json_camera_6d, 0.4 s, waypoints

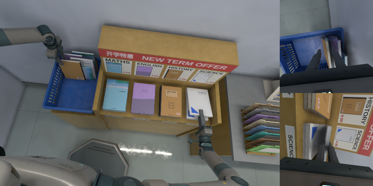R 389 124 1115, 6 -83 56, 11 -55 -83, 12. L -502 -214 1119, -9 33 94, 9 -94 34, 43. Base. Camera 1248, 9 -34 -94
{"right": {"position": [0.389, 0.124, 1.115], "rotation": [-0.992, -0.112, -0.062, 0.114, -0.553, -0.826], "gripper": 0.012}, "left": {"position": [-0.502, -0.214, 1.119], "rotation": [-0.992, -0.116, -0.052, 0.092, -0.937, 0.338], "gripper": 0.043}, "base": [0.000, 0.000, 0.000]}

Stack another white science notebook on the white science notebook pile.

{"right": {"position": [0.389, 0.125, 1.118], "rotation": [-0.992, -0.110, -0.054, 0.111, -0.620, -0.777], "gripper": 0.058}, "left": {"position": [-0.507, -0.181, 1.154], "rotation": [-0.992, -0.117, -0.051, 0.093, -0.937, 0.336], "gripper": 0.043}, "base": [0.000, 0.000, 0.000]}
